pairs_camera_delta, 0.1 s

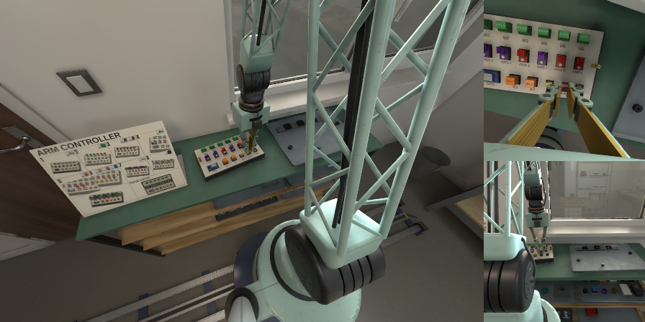R 33 -63 771, 0 57 82, 89 -37 26, 13. Base. Camera 1495, 0 -58 -82

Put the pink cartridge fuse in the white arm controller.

position x=+0 y=+4 z=+5 grip=-13 | base forward=+0 left=+0 turn_left=+0.0
